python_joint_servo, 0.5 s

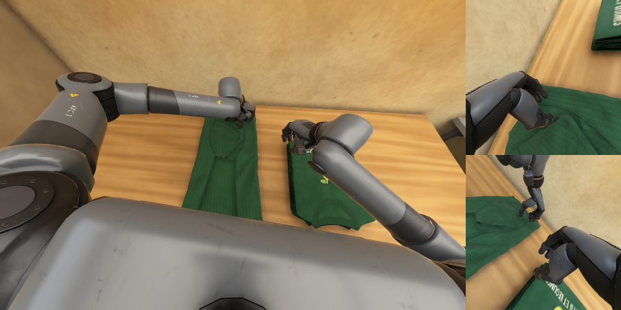R joints 4 53 -30 144 27 -77 38, 435 -144 174, 0 1 -100, 93 38 0, 31, tips 17 23 123, 26 70 124, 6 71 124, -15 70 121. L joints 67 47 -86 100 53 -49 47, 578 31 85, -13 9 -99, -82 55 16, 35, tips 17 -21 124, 26 -72 124, 6 -73 125, -15 -73 121. Torso joints 706. Base. Head 9 62. Camera 114 10 642, 46 7 -88, 16 -99 0
right.servo_j([0.076, 0.931, -0.526, 2.514, 0.471, -1.339, 0.664])
right.gripper.move(0.031)
right.move_thumb(0.017, 0.023, 0.123)
right.move_index(0.026, 0.070, 0.124)
right.move_middle(0.006, 0.071, 0.124)
right.move_ring(-0.015, 0.070, 0.121)
left.servo_j([1.163, 0.814, -1.502, 1.754, 0.933, -0.852, 0.814])
left.gripper.move(0.035)
left.move_thumb(0.017, -0.021, 0.124)
left.move_index(0.026, -0.072, 0.124)
left.move_middle(0.006, -0.073, 0.125)
left.move_ring(-0.015, -0.073, 0.121)
torso.move(0.706)
base.move(0.000, 0.000, 0.000)
head.move(0.156, 1.083)

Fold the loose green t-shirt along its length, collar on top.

right.servo_j([0.076, 0.931, -0.526, 2.514, 0.470, -1.340, 0.664])
left.servo_j([1.153, 1.013, -1.472, 1.933, 0.978, -0.760, 0.665])
left.move_index(0.025, -0.073, 0.124)
left.move_ring(-0.015, -0.072, 0.121)
